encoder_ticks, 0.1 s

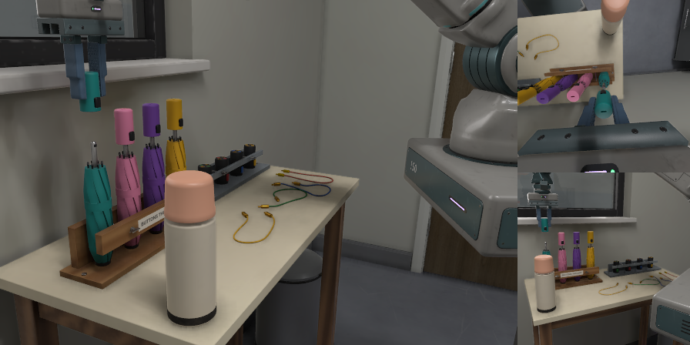R joints -9 48 4 56 -3 75 37, 708 115 983, 1 -1 -100, 42 91 -1, 27. Torso joints 484. Base. Camera 472 770 1062, -1 -96 -29, -100 0 2
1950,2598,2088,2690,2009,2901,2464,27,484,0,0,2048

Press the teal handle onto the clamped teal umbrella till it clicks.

1950,2604,2088,2708,2009,2876,2465,17,484,0,0,2048
